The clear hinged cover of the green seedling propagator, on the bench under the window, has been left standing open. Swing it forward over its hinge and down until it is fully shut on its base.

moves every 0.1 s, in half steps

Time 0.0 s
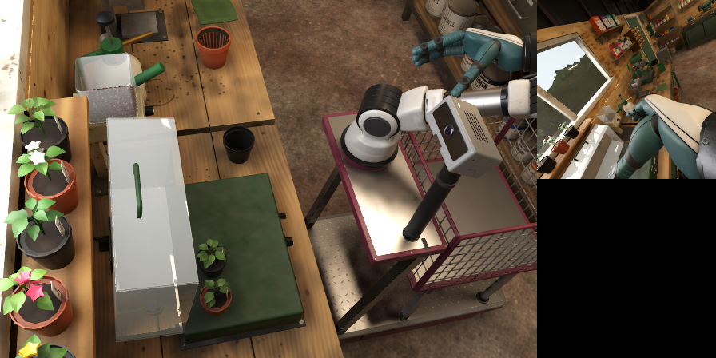C556 R583653410418540460462513592096t515488623i521606624m504606625r487607622e678704449

R503498501
Rm500498500
Ri498500500m500481499r500489501
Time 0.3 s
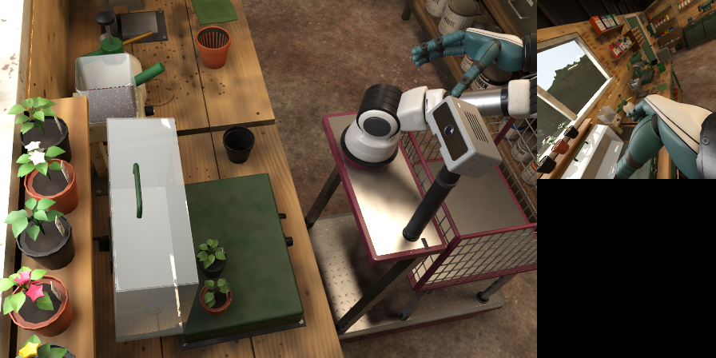C556 R583653410418541460462513592096t515488623i521606624m504606625r487607622e678704449

Ri496500500m500456485r500458494
Ri495500500m502445462r502437467
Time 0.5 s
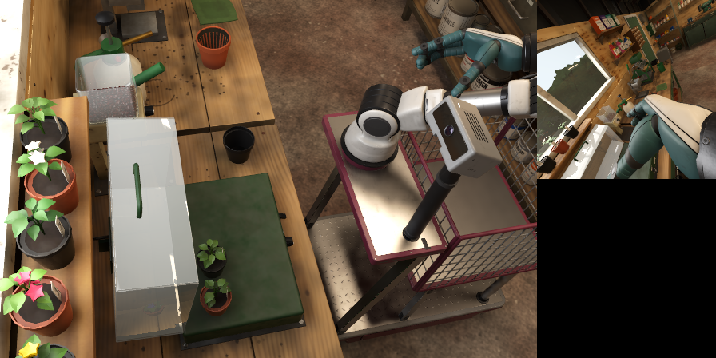C556 R583653410418541460462513592096t515488623i520606624m504593625r487599622e678704449

Rm502460457r503450448
Ri498500500m502483470r502479458
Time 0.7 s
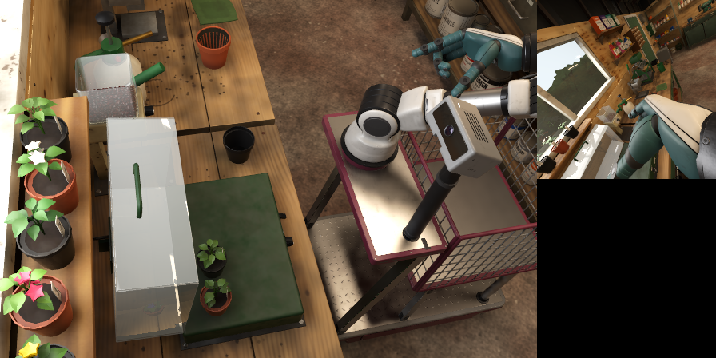C556 R583653410418541460462513592073t515488623i516605624m505547591r489543590e678704449

Rr501497480
Rm500499494r500499493
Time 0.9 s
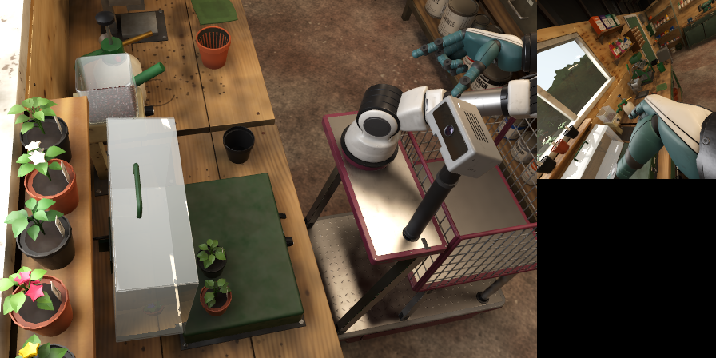C556 R583653410418541460462513592071t515488623i516605624m506544579r490540571e678704449

Rt500501500i500499500m500500495r500500495
R489500502502496499500t500512501i500489501
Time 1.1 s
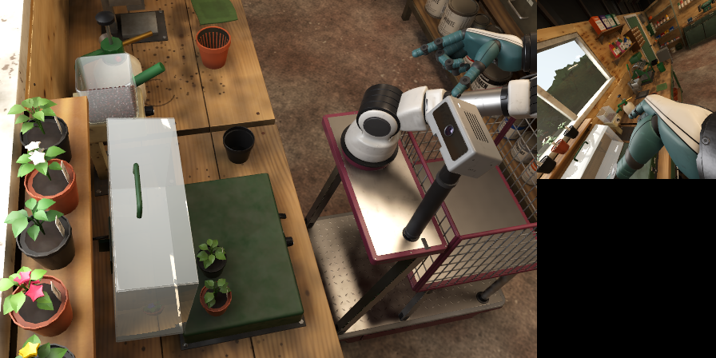C556 R583653410418541460462513592071t515488623i515605624m506543576r490539568e678704449

R469504503505490497500t500515501i500487501
R446508504511484495500t500515501i500485501
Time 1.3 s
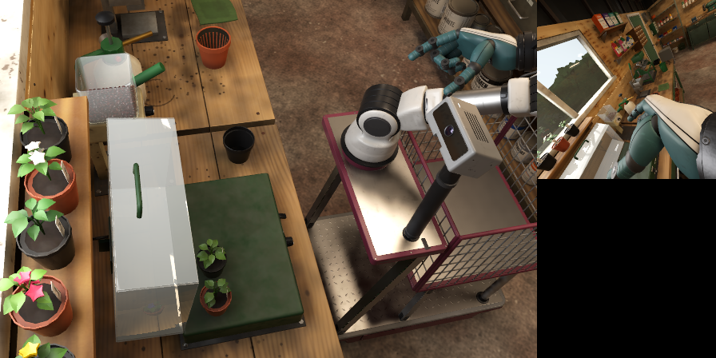C556 R579653410420542458459512591056t515498624i515595625m506544574r490540567e678703451

R428512503515480493500t500513500i500486500
R411514502518476491500t500514500i500487500
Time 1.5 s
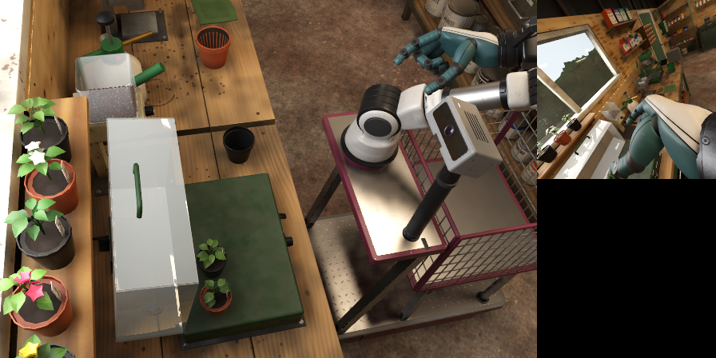C556 R574654410423546456455509589047t515504624i515589625m506544574r490540566e676699453

R403516500521472491500t500503500i500499500
R398518497522472493500t500514499i500488499m500500498r500500498
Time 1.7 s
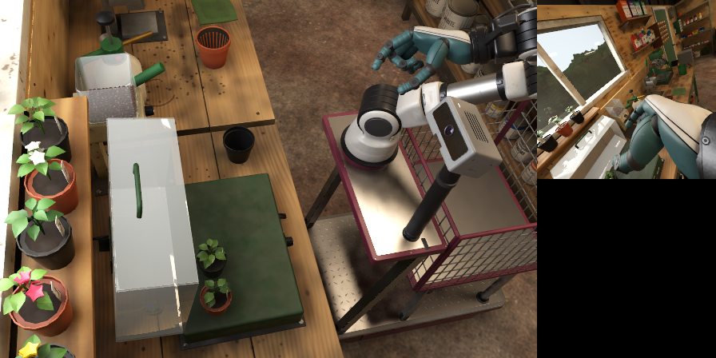C556 R561657410431553452444503583034t515513624i515581625m506544574r490540566e672692457

R398516492522472493500t500503500i500495500m501500500r500500499e442434535
R395516489523472492500t500503500m500500501
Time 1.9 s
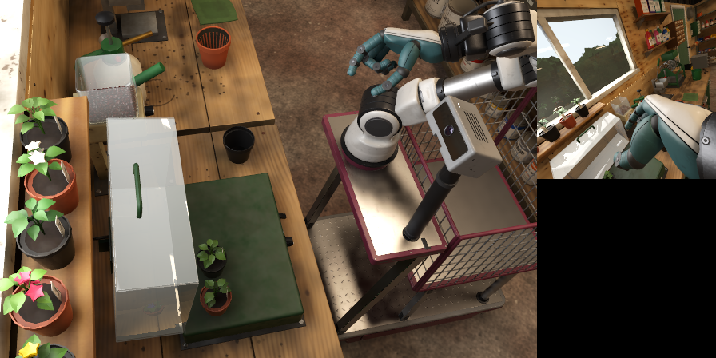C556 R550659409437559450436498577025t515519624i515575625m506544573r490540565e666685460

R394518487525472494500t501508499i501491499m500500501
R400518481524472497500t499500500i500501500r500500501
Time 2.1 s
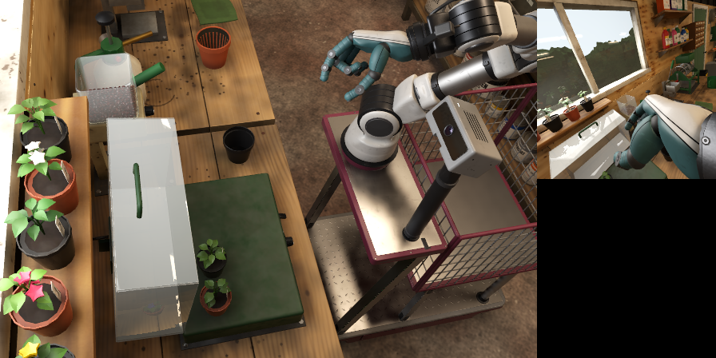C556 R541661408443565449430495572027t515517624i515575625m506544574r490540565e657678463

R397518480526472495500t499498500
R398518478526472495500
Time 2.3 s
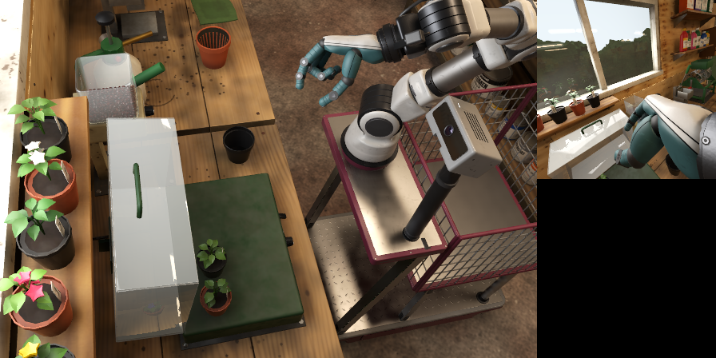C556 R527665405451572451421489561024t515519624i516574625m506544574r490540566e648671465

R398518475525474498500t500498500
R403520474525474498500
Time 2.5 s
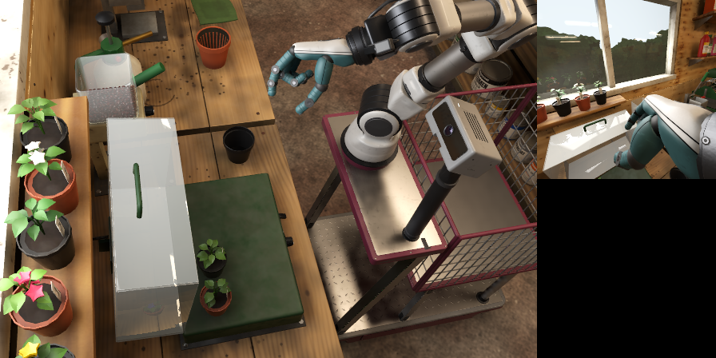C556 R516667403457577453416484551027t515517624i516576625m506544574r490540566e637666466

R401522471528474499500
R404524469526474500500
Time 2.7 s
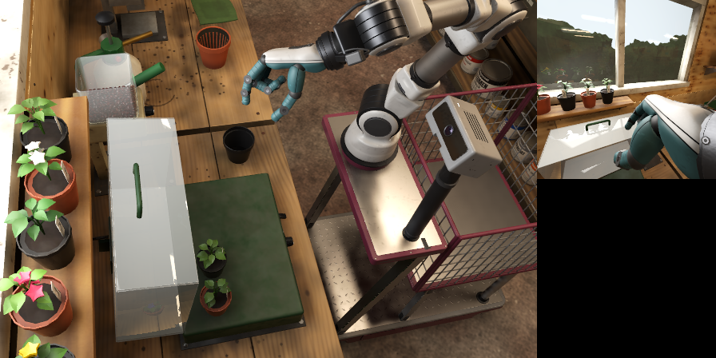C556 R505670400463583458411480541027t515517624i515576625m506544574r490540566e624661467

R407526467526474500500
R417526470524478501500
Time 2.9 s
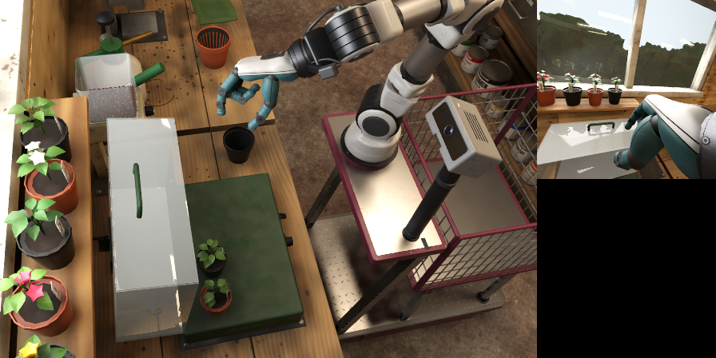C556 R497672397466586462408478533027t515517624i515576625m506544574r490540566e610658469

R430522476521482503500
R441516478518482503500e338500573
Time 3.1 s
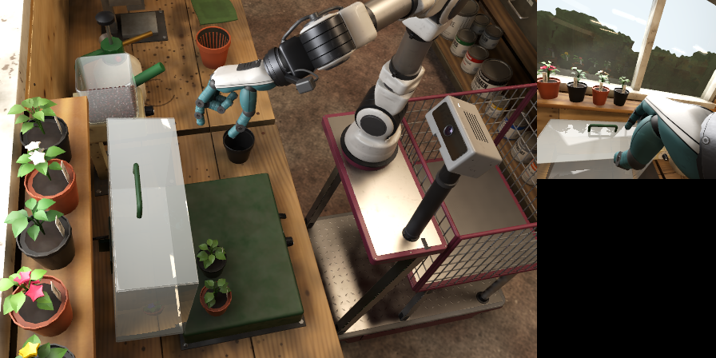C556 R487677394469590469406475521027t515517624i515576625m506544574r490540566e594657475

R434516476519480504500e333516555
R424530463524478504500e349530513
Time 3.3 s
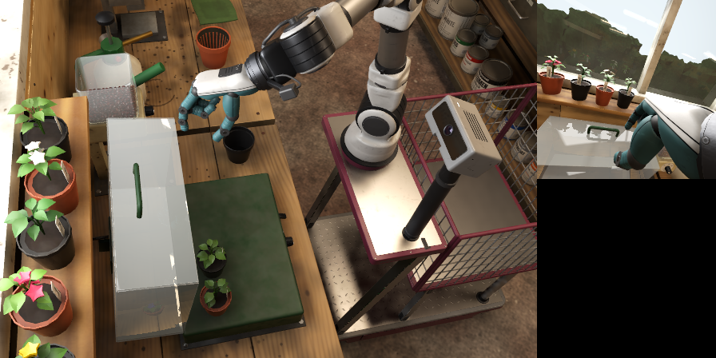C556 R479678392470592473405472512027t515517624i515576625m506544574r490540566e576658482

R421536463527478504500e372536489
R422538464528478506500e391540478
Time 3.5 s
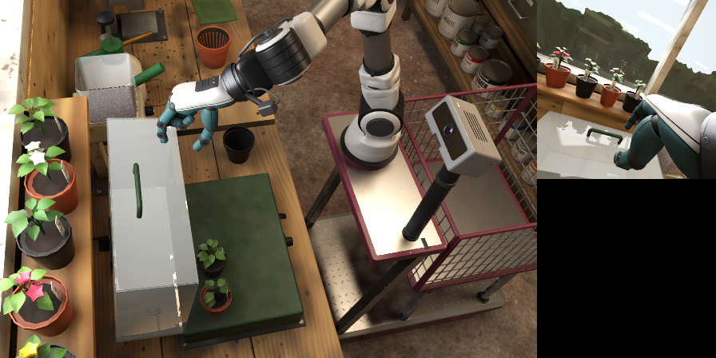C556 R473681389471593478404471504027t515517624i515576625m506544574r490540566e561662481

R434532471523480507500
R444530476519484504500
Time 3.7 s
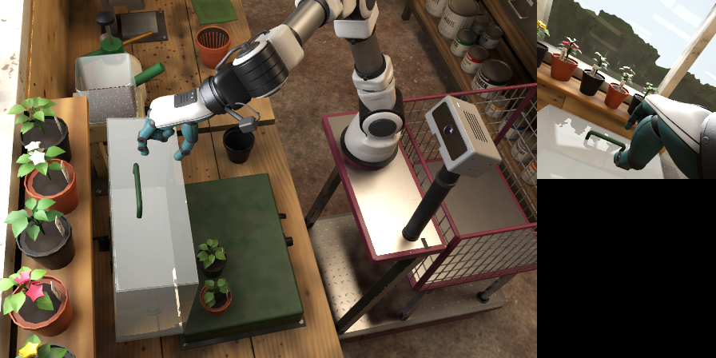C556 R464686386471594486405469493027t515517624i515576625m506544574r490540566e552667478

R459522481515488505500
R469518484512490504500
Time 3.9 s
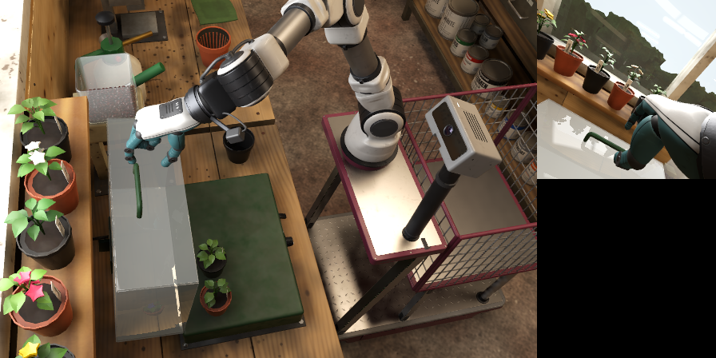C556 R457690383470595491406469485027t515517624i515576625m506544574r490540566e546669475

R483508492507494503500
hold
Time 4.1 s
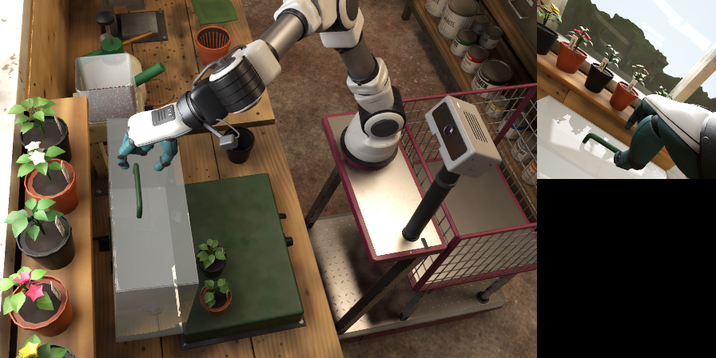C556 R455691383469595493407469481027t515517624i515576625m506544574r490540566e544671474

R502498499
hold
hold
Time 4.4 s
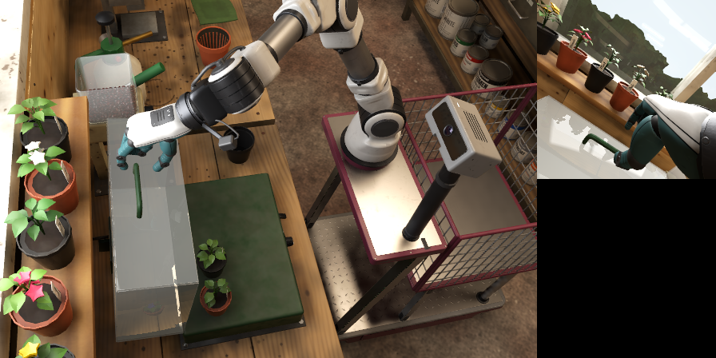C556 R455691382469595493407468481027t515517624i515576625m506544574r490540566e544671474

hold
R503496501
R506494501
hold
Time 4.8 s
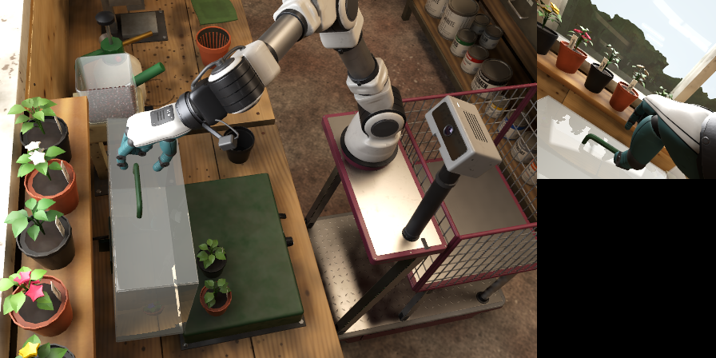C556 R455691383469595493407468481027t515517624i515576625m506544574r490540566e544671474

hold
hold
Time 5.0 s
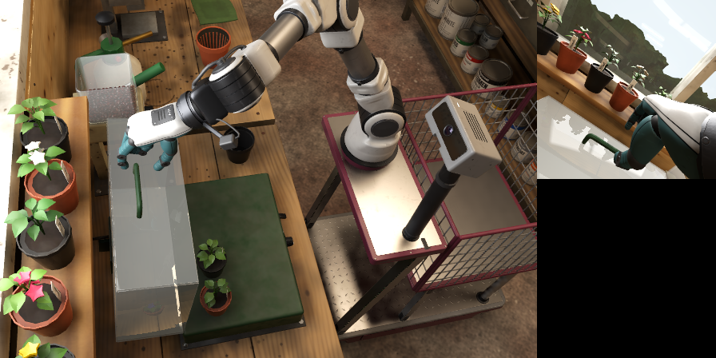C556 R455691383469595493407468481027t515517624i515576625m506544574r490540566e545671474

R500512496t500505500i499496500
R499528491
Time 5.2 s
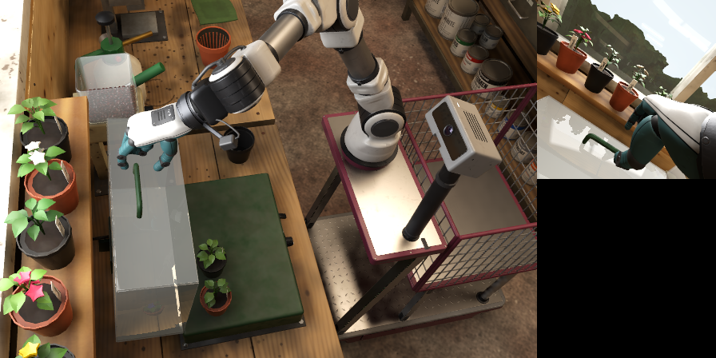C556 R455692382469595493407468481026t515518624i515575625m506544574r490540566e544671474

R496538491501498502500t500505500i500496500
R495542492t500504500i500495500e485508503
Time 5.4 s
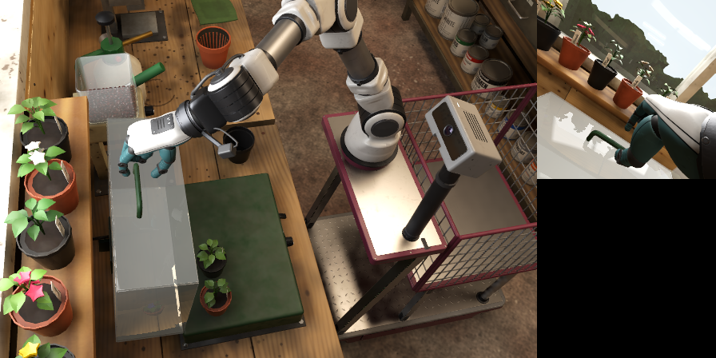C556 R454696381469595494407468481021t515522624i515573625m506543574r490540566e544671474

R492540495t500504500
R492534495i500495500
